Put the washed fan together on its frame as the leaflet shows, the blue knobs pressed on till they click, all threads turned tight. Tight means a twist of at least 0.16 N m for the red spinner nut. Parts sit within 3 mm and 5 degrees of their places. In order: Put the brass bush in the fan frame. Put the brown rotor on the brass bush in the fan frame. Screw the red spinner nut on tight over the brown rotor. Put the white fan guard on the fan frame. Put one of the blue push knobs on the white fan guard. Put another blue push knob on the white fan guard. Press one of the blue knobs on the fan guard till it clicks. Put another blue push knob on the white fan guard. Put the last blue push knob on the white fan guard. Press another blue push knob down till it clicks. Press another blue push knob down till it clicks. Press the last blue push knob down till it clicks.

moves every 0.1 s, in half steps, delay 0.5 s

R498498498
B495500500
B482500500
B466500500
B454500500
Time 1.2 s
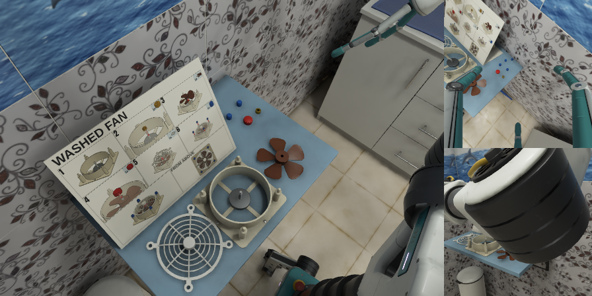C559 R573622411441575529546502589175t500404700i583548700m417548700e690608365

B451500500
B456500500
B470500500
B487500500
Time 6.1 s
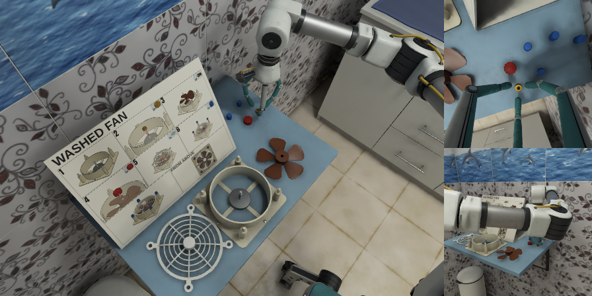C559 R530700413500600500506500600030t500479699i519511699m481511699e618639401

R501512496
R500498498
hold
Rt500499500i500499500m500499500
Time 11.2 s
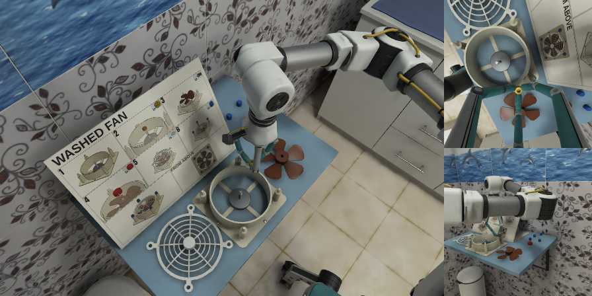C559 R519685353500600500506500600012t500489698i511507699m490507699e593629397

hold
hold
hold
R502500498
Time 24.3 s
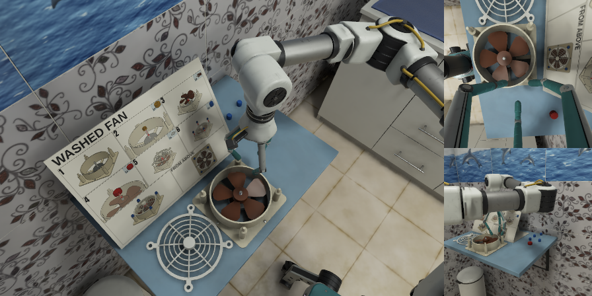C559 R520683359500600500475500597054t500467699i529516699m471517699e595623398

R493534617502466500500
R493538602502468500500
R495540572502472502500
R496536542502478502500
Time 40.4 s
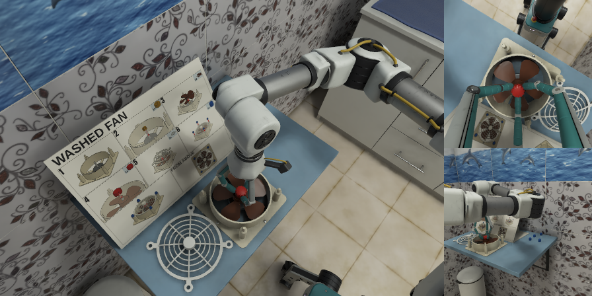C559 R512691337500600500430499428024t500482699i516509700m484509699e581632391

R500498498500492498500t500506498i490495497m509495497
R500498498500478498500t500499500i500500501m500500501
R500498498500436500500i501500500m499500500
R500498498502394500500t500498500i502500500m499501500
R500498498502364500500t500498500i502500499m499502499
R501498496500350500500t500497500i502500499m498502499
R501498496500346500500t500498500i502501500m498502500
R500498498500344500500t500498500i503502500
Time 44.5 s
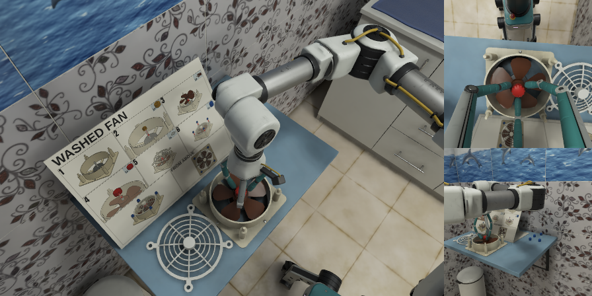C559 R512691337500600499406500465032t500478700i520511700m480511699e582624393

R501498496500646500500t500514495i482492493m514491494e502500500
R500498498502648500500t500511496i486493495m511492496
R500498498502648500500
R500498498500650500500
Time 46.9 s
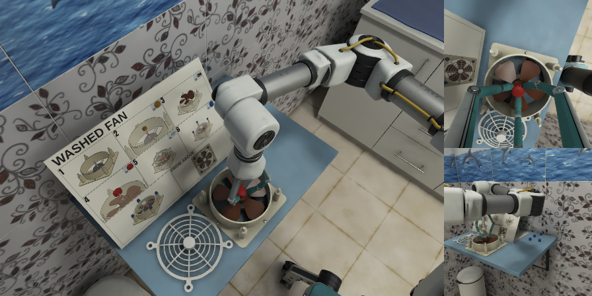C559 R512691338500600500541500409024t500482699i517509699m484510699e581630392

hold
hold
hold
hold
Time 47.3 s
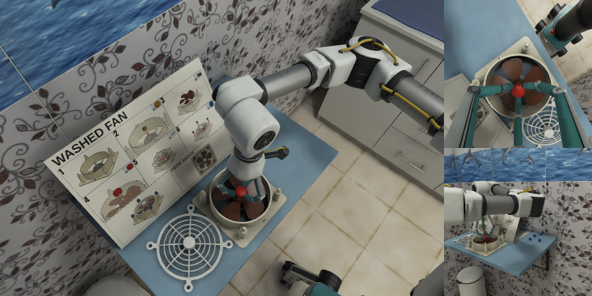C559 R512691338500600500459500409024t500482699i516509699m483510699e581631392

hold
hold
hold
hold
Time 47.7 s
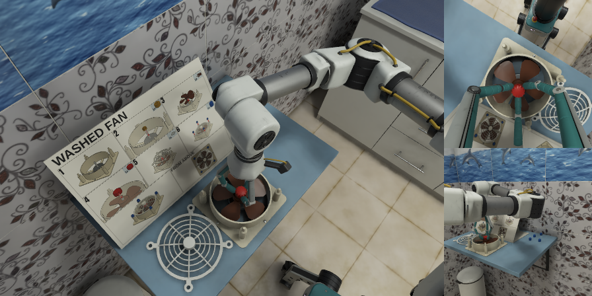C559 R512691338500600500430500428024t500482699i516509699m484510699e581632391

hold
R499496496500494500500t500505499i494497498m506496498
R499496496500478500500t500501500i500500501m500500501
R501498496500438500500t500499500i501500500m499501500
R501498496500394500500t500499500i502501500m499501500
R501498496500364500500t500498499m499502499
R501498496500350500500t500498500i503501500m498502500
R500498498500346500500t500497500i503502500m497502500
R500498498500344500500t500498500m498501500
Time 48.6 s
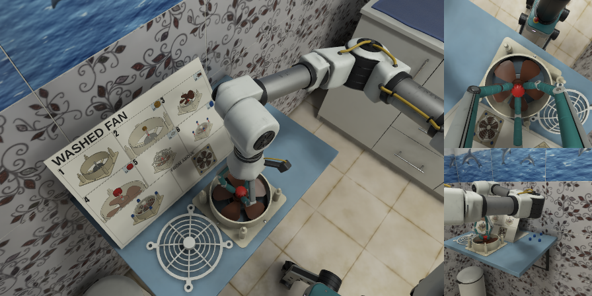C559 R512691337500600500436500424027t500481700i517510700m482510700e581632391

R500498498502346500500
R500498498502346500500t500499500
R501498496500346500500
R501496496500344500500
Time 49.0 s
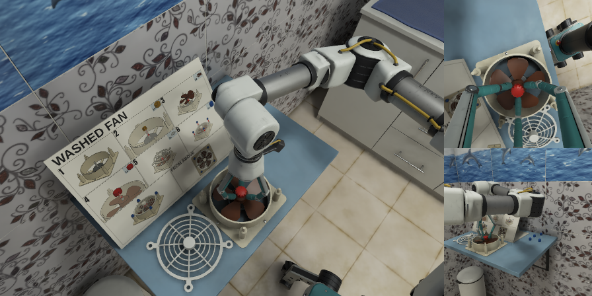C559 R512691337500600500505500400032t500478699i520511700m481512699e581631391

R500496498500344500500t500499500m499500500e505486505
R500498498500344500500
R500498498500344500500
R501498496500346500500
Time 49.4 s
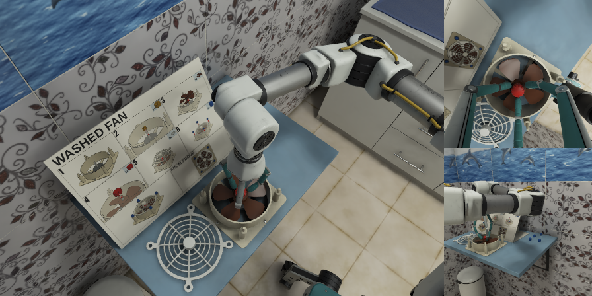C559 R512691337500600500581500441036t500476699i521512700m479512699e581630392

R500498498500346500500
R501498496500346500500
R500498498500344500500
R500498498500344500500
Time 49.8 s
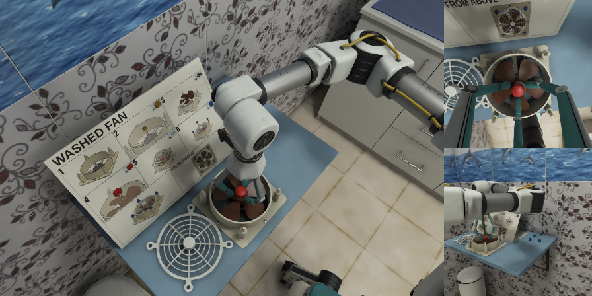C559 R512691337500600500597500526037t500475699i521512700m478512699e581628392

R500498498500344500500
R501498496500346500500
R501498496500346500500
R501498496500344500500
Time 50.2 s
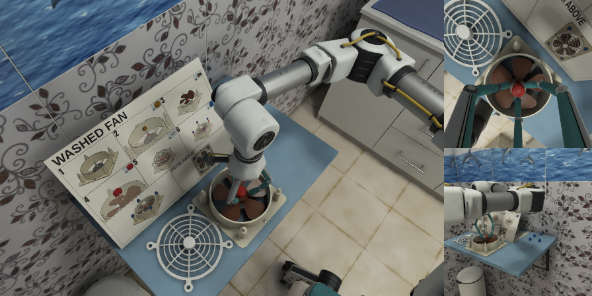C559 R512691337500600500541500591037t500475699i521512700m478512699e581627392

R500498498500344500500
R500498498500344500500e504490503
R500498498500346500500
R500498498500354500500
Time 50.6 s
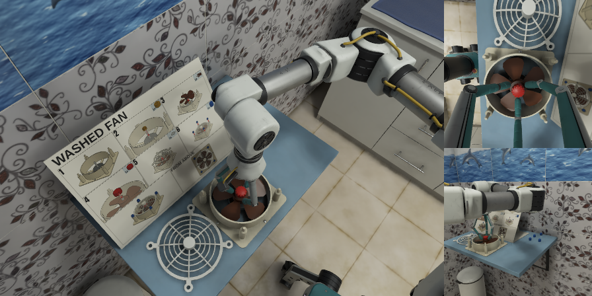C559 R512691337500600500455500589037t500475699i521512700m478512699e581626392

R501496496500394500500
hold
hold
hold
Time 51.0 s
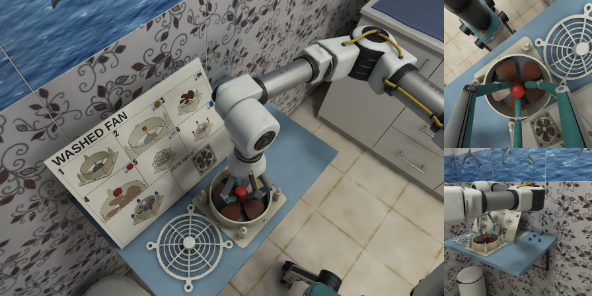C559 R512691337500600500402500521037t500475699i521512700m478512699e581625392

R500498498
hold
Rt500505500i495498500m504498500
R500498498500506500500
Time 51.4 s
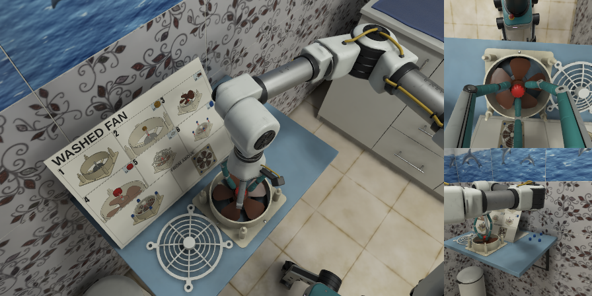C559 R512691337500600500406500465037t500475699i521512700m478512699e581624393

R500498498500524500500t500505500i495497500m504498500
R500498498500552500500t500505500i496497500m504498500
R501498496500584500500t500505500i499499500m504498500
R501498496500614500500t500503499i495498498m503497499
R501500496500634500500t500507497i488494495m509493496
R501500496500644500500t500509496i485493494m511491495
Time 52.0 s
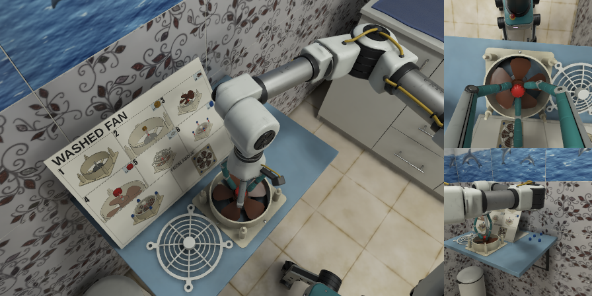C559 R512691337500600500406500465030t500479699i518511700m481511699e581624393

R501498496500648500500i486494496m511492496
R501498496500648500500i487494496
R500498498500648498500e502500500
R500498498500648500500t500508498
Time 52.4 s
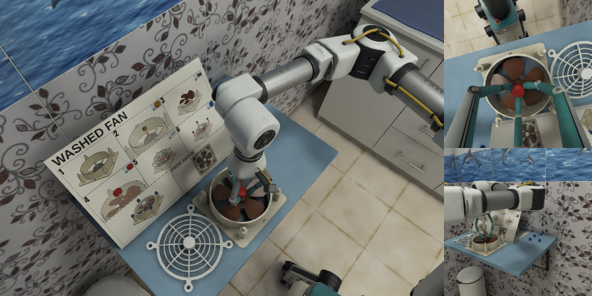C559 R512691337500600499400500505026t500481700i517509700m483511700e581624393

R500498498500650500500
R503498496500650500500
R503498496500650500500
R501498496500648500500
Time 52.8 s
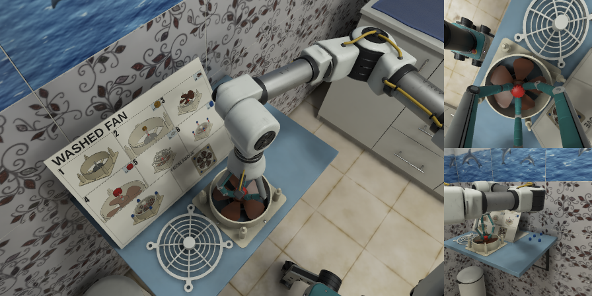C559 R512691337500600500436500577024t500482699i516509699m483510699e581626392

R501498496500648500500t500511497i484493494m513491495
R501498496500648500500t500512496i482492493m514490494
R501498496500648500500t500513496i481492493m515489494
R501498496500648500500
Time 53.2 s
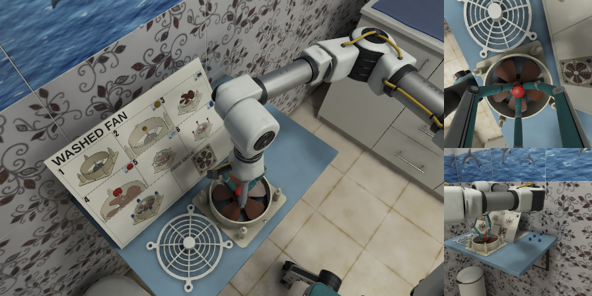C559 R512691337500600500516500599025t500482699i516509699m484510699e581626392

R501498496500648500500e502504500
R501498496500648500500
R501498496500648500500
R501498496500650500500
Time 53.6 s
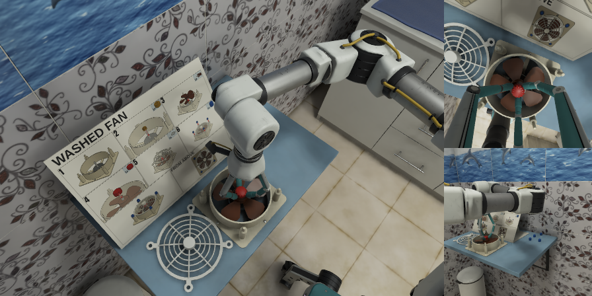C559 R512691337500600500585500553024t500482699i516509699m484510699e581627392

R501498496500650500500
R501498496500650500500
R501498496500648500500
R501498496500648500500
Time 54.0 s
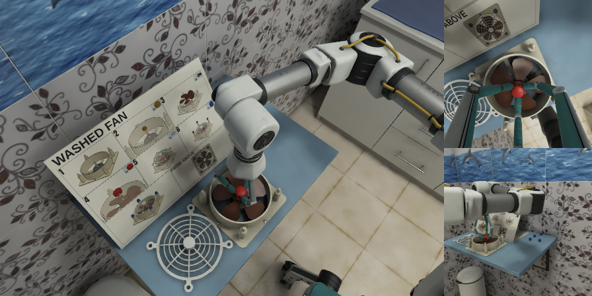C559 R512691338500600500598500482024t500482699i516509699m484510699e581628392

R501498496500648500500
R499498496500648500500t500510497i485493495m513492495e502506500
R499498496500624500500t500508498i488494496m511494496
R501498496500578500500
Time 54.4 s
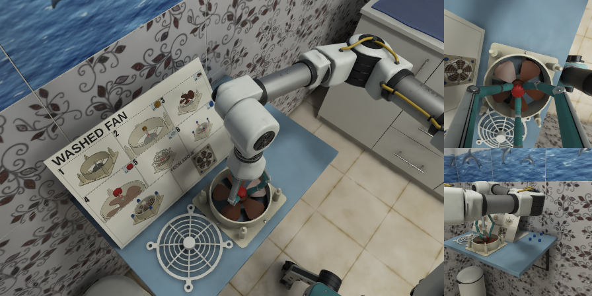C559 R512691337500600500541500409024t500482699i516509699m484509699e581630392

R501498496500536500500
Ri488495496
hold
hold
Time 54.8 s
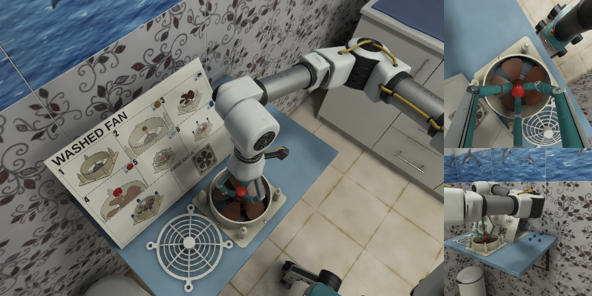C559 R512691337500600500459500409024t500482699i515509699m483509699e581632391

R500498498500492500500t500507498i491496497m508495497
R500498498500478500500t500502499i497499499m503498499
R500498498500440500500t500499500i501500500m500501500
R500498498500400500500t500499500i501500500m499501500
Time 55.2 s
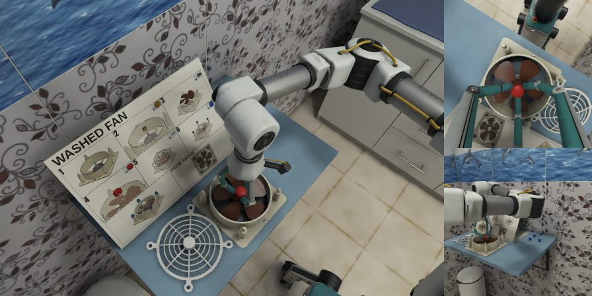C559 R512691337500600500431500428024t500481699i516509699m483510699e581632391

R500498498500372500500t500498500i502500500m499502500
R501498496500360500500t500498500i502501500m498502500
R501496496502356500500t500497500i503501500m498502500
R500496498502354500500i503502500m498501500
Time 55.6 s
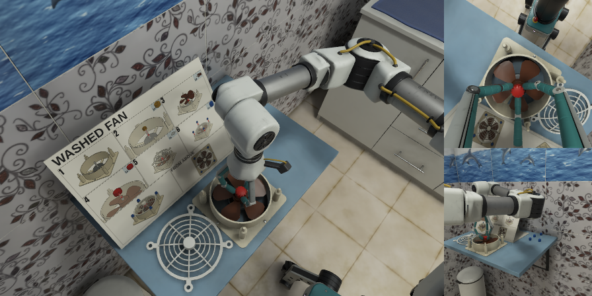C559 R512691337500600500434500425025t500481699i516509699m483510699e581632391

R500498498502354500500
R500498498500354500500t500499500i502501500
R500498498500356500500
R501498496500356500500m499500500
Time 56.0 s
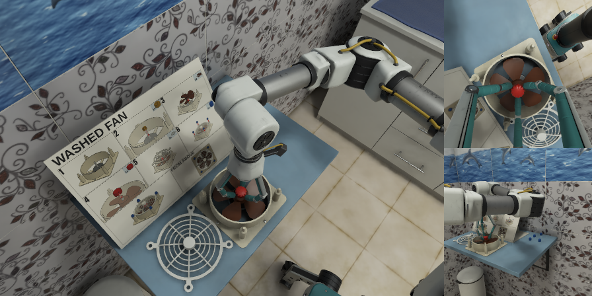C559 R512691337500600499490499400030t500478699i518510699m481511699e581631392

R501498496500356500500
R501498496500354500500
R500498498500354500500
R500498498500354500500
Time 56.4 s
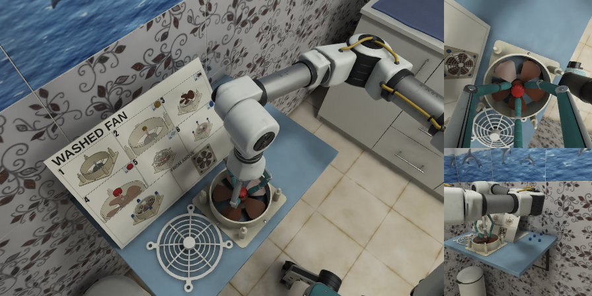C559 R512691337500600500567500426035t500476699i521512699m479512699e581630392

R500498498500354500500e505488505
R501498496500354500500
R501498496500354500500
R501498496500356500500
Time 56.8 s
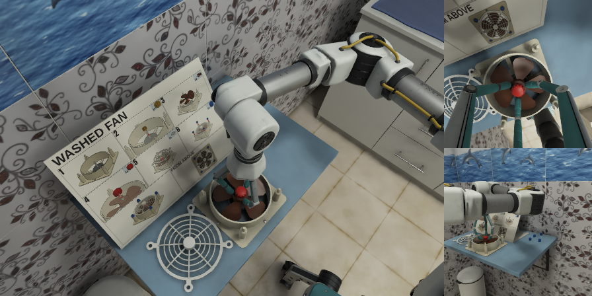C559 R512691337500600500600500500037t500475699i522512699m478512699e581629392

R500496498500356500500
R500498498500356500500
R500498498500354500500
R500498498500354500500
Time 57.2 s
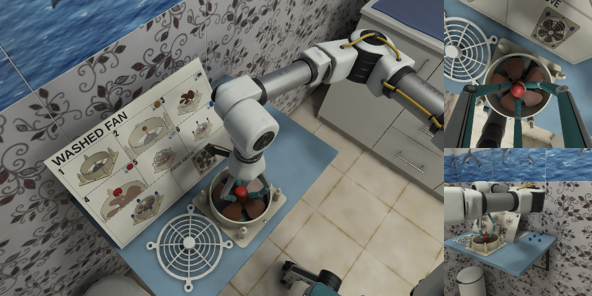C559 R512691337500600500567500574037t500475699i522512699m478512699e581627392

R501498496500354500500
R501498496500362500500
R501498496500402500500
R500498498500446500500
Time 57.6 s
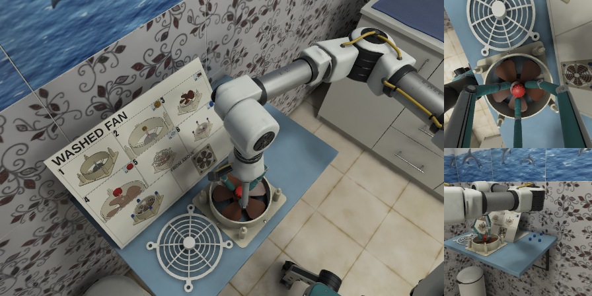C559 R512691337500600500491500600037t500475699i522512699m478512699e581626392

hold
hold
hold
hold
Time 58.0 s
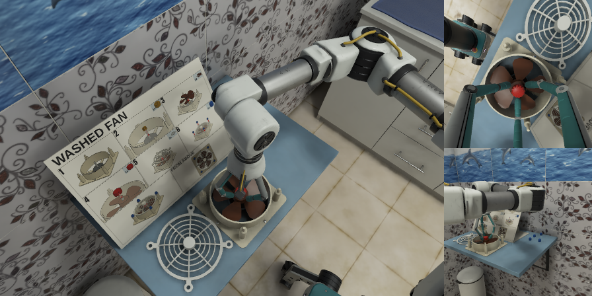C559 R512691337500600500420500560037t500475699i522512699m478512699e581625392

R501498496500504500500t500504500i496498500m504498500
R501498496500512500500
R501498496500538500500t500504500i496498500
R500498498500568500500t500504500i496498500m504498500
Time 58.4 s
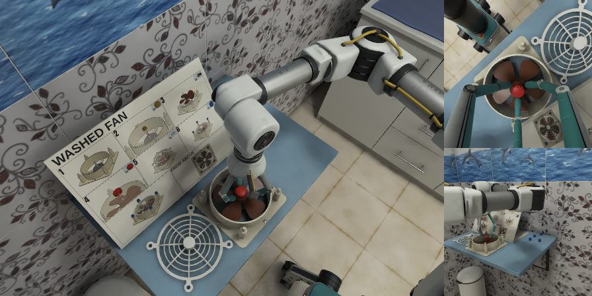C559 R512691337500600500408500540037t500475699i522512699m478512699e581625392

R500498498500600500500t500504500i496498500e502498500
R500498498500622500500t500499500i496498500m499500500
R501498496500636500500t500505498i492496497m506495497
R501498496500642500500t500512496i484492494m514490494
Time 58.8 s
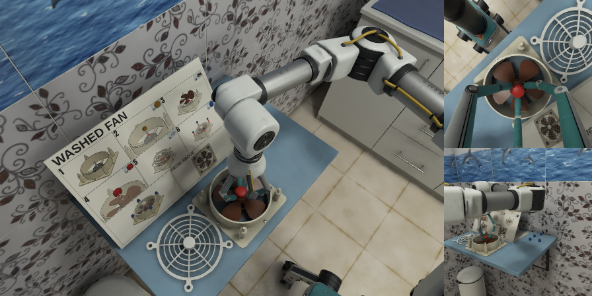C559 R512691337500600500410500543029t500479699i518510699m481511699e581625392

R502498498500642500500i483493494m516489494
R502498498500642500500
R502498498500644500500m514489495
R501498496500644500500t500513496i481493493m516488494
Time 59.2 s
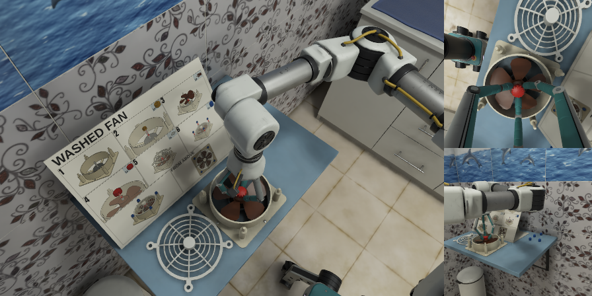C559 R512691337500600500447500585027t500480699i517509700m482511700e581625392

R501496496500644498500t500515495i478492492m518487493
R501496496500644498500t500516495i476491491m520486492
R503496496500644500500e502502500
R503496496500642500500
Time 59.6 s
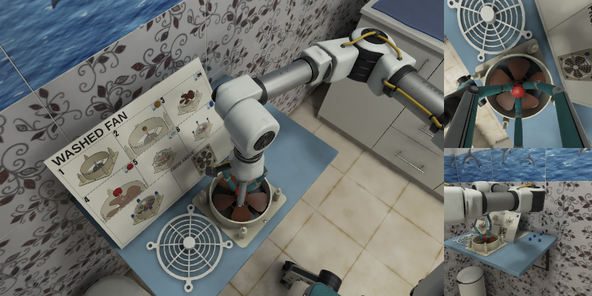C559 R512691337500600500525500597024t500482699i517508699m484510699e581626392

R503496496500642500500
R501496496500642500500
R501496494500644500500
R501496494500640500500i475494491m518483492
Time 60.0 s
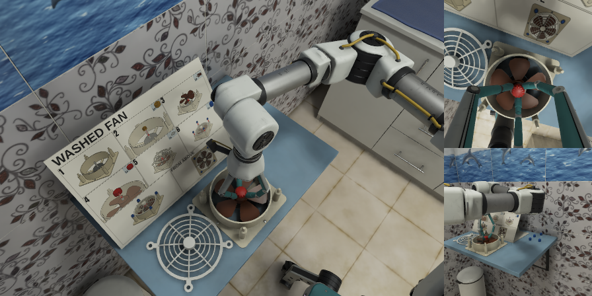C559 R512691337500600500588500547024t500482698i516508699m484510699e581628392

R501496496500620500500i473498491m516480492
R501496496500594500500i471502491m513478492
R503496496500576500500i471505491m513477492
R501496494500566500500i471506492m512475492
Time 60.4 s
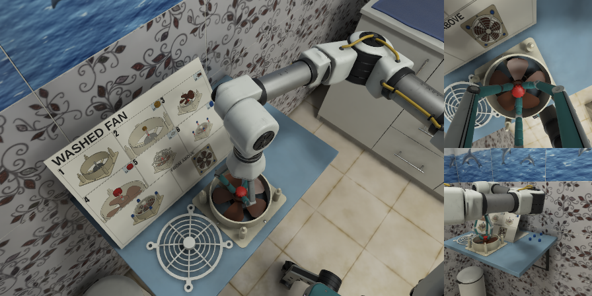C559 R512691338500600500595500468024t500482698i517505699m486512699e581628392

R501496494500554500500i470507491m512474491
R499496496500540500500t501517494i473503491m511473491
R497496495500528500500i474505492m511472491
R497496495500524500500
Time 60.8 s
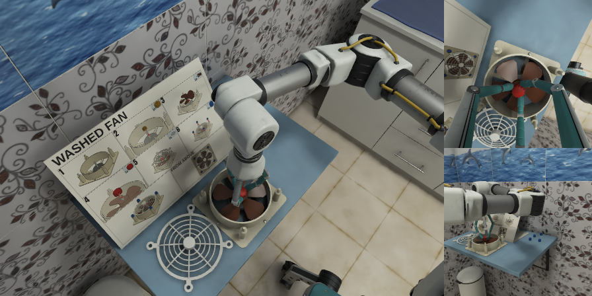C559 R512692338500600500556500417024t500482698i518501698m488514699e581630392

R499498496500492500500
hold
hold
hold
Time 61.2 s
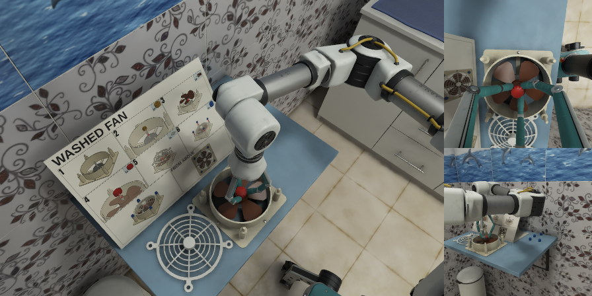C559 R513691338500600500531500405022t500482699i515504698m488515699e581631392

R499498496
Rt500508498i489500497m508489497
R499496496t500499500i500499500m501500500
Ri501501500m499500500
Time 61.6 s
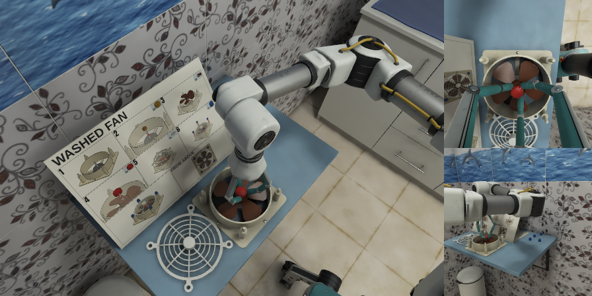C559 R513692338501600500531500405022t500482698i515504698m487514699e581631392

Rt500499500i501502500m498500500
Rt500499500i501503500m497500500
Rt500498500i501503500m497501500
R499490496t500491500i508509500m491502500
R497480495t500487500i511510500m488502500
R486476485t500491501i509508501
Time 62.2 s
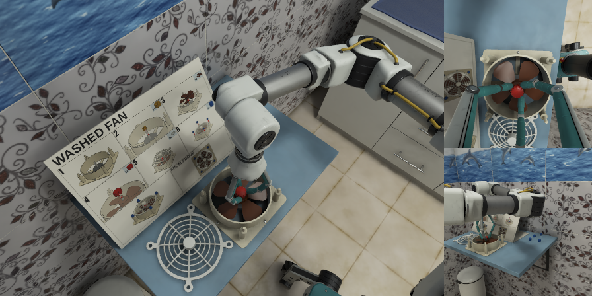C559 R513691337500600500531500405026t500480699i517503698m487516699e581631392

R471478470m494500501
R450486450
R431490434
R419494422i500501500
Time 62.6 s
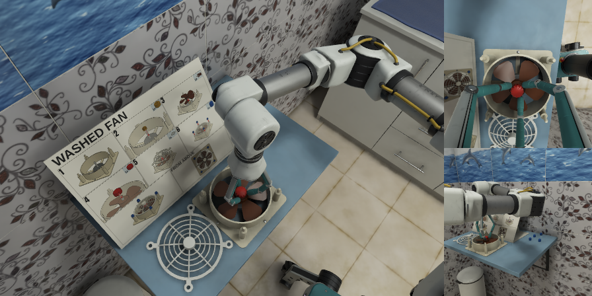C559 R513691337500600500531500405033t500476699i519508699m482517699e581631392

R412496417
R408500414
R408502412502502502500
R416508417
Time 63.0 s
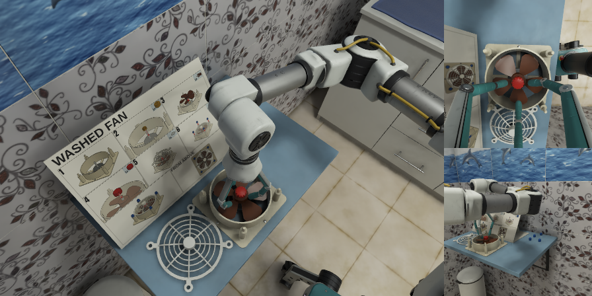C559 R508688334500600500531500405053t500467700i529516699m472517700e576629389

R426516427
R443524445
R464530465
R483526481
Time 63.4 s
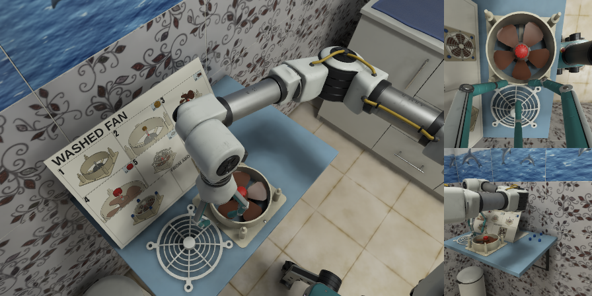C559 R494687321501600500531499405053t500467700i528517699m472517700e560628377

hold
hold
R500500498
hold
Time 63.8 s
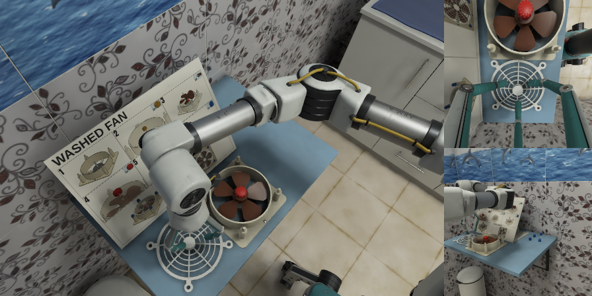C559 R482689310501600500530500405053t500467700i528517699m472517700e549628365

hold
hold
R502510498500498500500t500504500i498498500m503497500
R504520499t500506500i496497500m505496500
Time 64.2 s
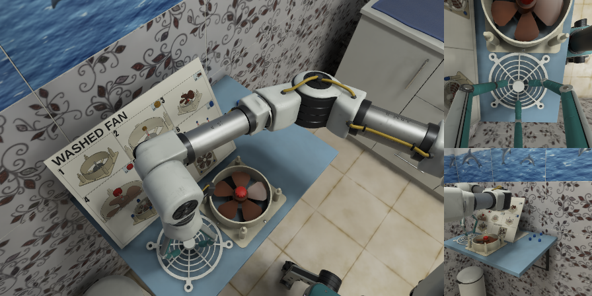C559 R479693307500600500530500405053t500467700i528517699m472517700e547629362

R504526499t500506500
R503522496t500506500i496498500m505497500
R501514496t500506500i496498500m505497500
Rt500506500i496498500m505497500
Rt500506500i496498500m505497500
Rt500506500i496498500m505497500
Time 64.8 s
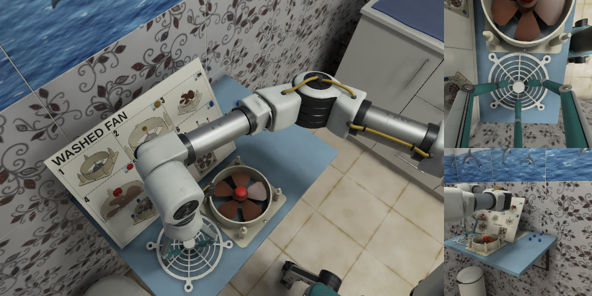C559 R479695307500600500531500405047t500471700i527515699m474515700e548630363

Rt500506500i496498500m505497500
Rt500501499i496498500m501499499
Rt500505498i494496498m507496497
Rt500513495i485491494m516491493
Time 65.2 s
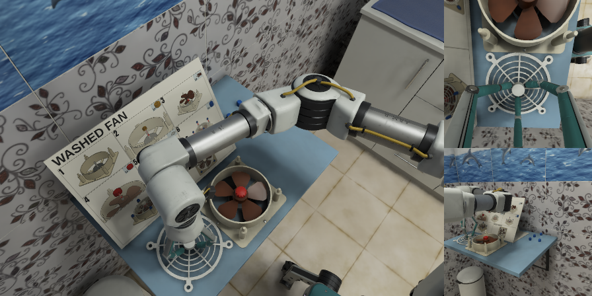C559 R479698307500600500531500405033t500478700i522512699m480511700e548632363

Rt500520493i477487491m525486490
Rt500520493i476486491m525486490
R502490498i476486490
R500478498
